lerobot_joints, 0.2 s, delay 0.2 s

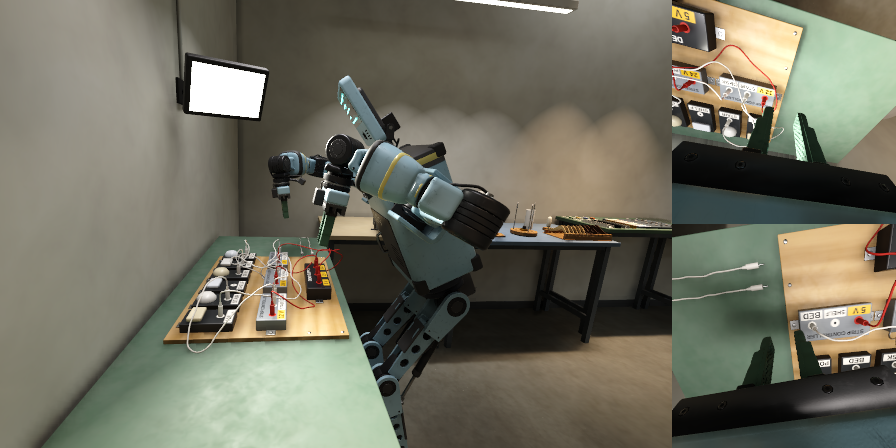R joints 129 42 -95 103 107 -96 55, 467 -198 182, -14 -1 -99, -11 99 1, 27. L joints 150 89 -97 127 -81 102 -139, 367 419 244, 20 1 -98, -3 100 0, 27. Torso joints 415. Base. Camera 443 1168 443, -13 -97 -21, -99 13 5
{"right_j1.pos": 129.0, "right_j2.pos": 41.8, "right_j3.pos": -94.9, "right_j4.pos": 103.4, "right_j5.pos": 107.2, "right_j6.pos": -95.7, "right_j7.pos": 55.4, "right_grip.pos": 24, "left_j1.pos": 149.7, "left_j2.pos": 89.1, "left_j3.pos": -97.5, "left_j4.pos": 127.5, "left_j5.pos": -81.0, "left_j6.pos": 101.6, "left_j7.pos": -139.3, "left_grip.pos": 24, "t1.pos": 415.1, "forward.pos": 0.0, "left.pos": 0.0, "turn_left.pos": 0.0}

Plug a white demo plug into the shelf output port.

{"right_j1.pos": 128.9, "right_j2.pos": 50.3, "right_j3.pos": -96.7, "right_j4.pos": 102.7, "right_j5.pos": 117.0, "right_j6.pos": -97.1, "right_j7.pos": 71.3, "right_grip.pos": 24, "left_j1.pos": 150.1, "left_j2.pos": 89.0, "left_j3.pos": -97.1, "left_j4.pos": 127.4, "left_j5.pos": -80.6, "left_j6.pos": 102.0, "left_j7.pos": -139.2, "left_grip.pos": 24, "t1.pos": 412.7, "forward.pos": 0.0, "left.pos": -0.2, "turn_left.pos": 0.0}
